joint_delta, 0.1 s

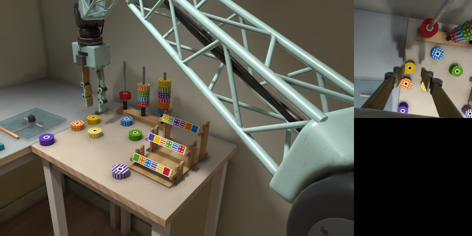R joints 28 70 46 -1 65 62, 969 -500 89, -2 0 -100, -100 -1 2, 60. Torso joints 182. Base. Camera 100 252 596, 48 -76 -44, -83 -56 7

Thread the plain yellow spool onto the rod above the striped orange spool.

R496515498505477501500 B500500500
